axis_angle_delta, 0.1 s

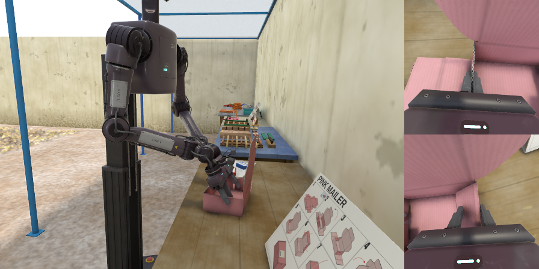R 422 -55 64, 47 6 -88, -3 -100 -8, 40. L 429 176 35, 68 -1 -73, -2 -100 0, 2. Base. Camera 587 -1016 520, -28 94 -19, 96 29 2

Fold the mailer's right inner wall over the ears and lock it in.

right position: 0.1 0.0 -1.9; rotation: -0.99 0.11 0.00 4.6
left position: -0.1 -0.2 -0.2; rotation: -0.09 0.71 -0.70 1.0; gripper: 0.0
base: 0.0 0.0 0.0
